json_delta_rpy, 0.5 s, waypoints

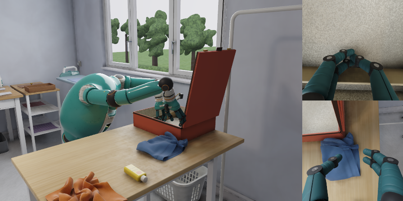R 679 -358 189, 16 39 -91, 85 -52 -7, 50, tips 0 -34 145, 12 33 146, -12 33 147. L 497 66 29, 17 -10 -98, -54 -84 -1, 0, tips 0 1 142, 12 -3 146, -12 6 141. Base. Camera 909 -1606 624, -27 93 -25, 96 28 -1

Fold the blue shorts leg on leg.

{"right": {"position": {"x": -0.1, "y": 0.1, "z": -0.5}, "thumb": {"thumb_x": 0.0, "thumb_y": -0.3, "thumb_z": 0.3}, "index": {"index_x": 0.0, "index_y": 0.1, "index_z": -0.1}, "middle": {"middle_x": 0.0, "middle_y": 0.3, "middle_z": -0.7}}, "left": {"position": {"x": -4.2, "y": 3.1, "z": 0.2}, "thumb": {"thumb_x": 0.0, "thumb_y": 5.0, "thumb_z": 1.0}, "index": {"index_x": 0.0, "index_y": -3.0, "index_z": 1.1}, "middle": {"middle_x": 0.0, "middle_y": -12.1, "middle_z": 5.9}}}
